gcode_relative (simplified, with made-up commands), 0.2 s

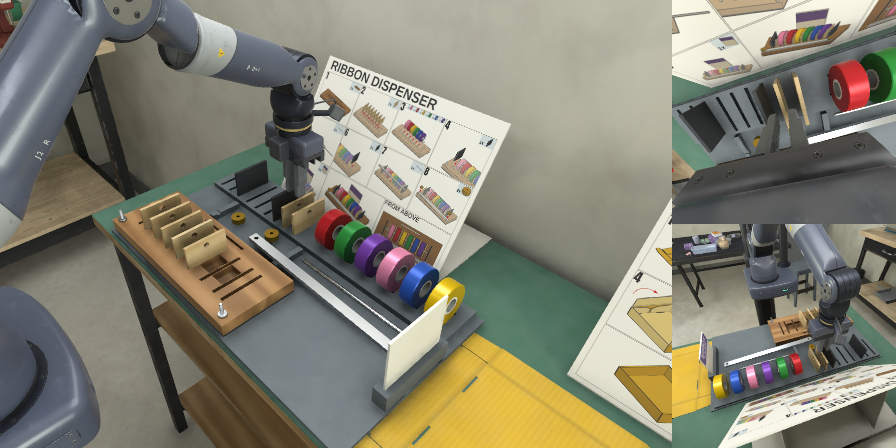R 629 76 99, -1 0 -100, -1 -100 0, 16. Base. Camera 121 -549 637, 55 56 -61, 72 -70 1

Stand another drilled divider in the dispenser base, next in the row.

G91 G1 X3.5 Y0.1 Z-7.7
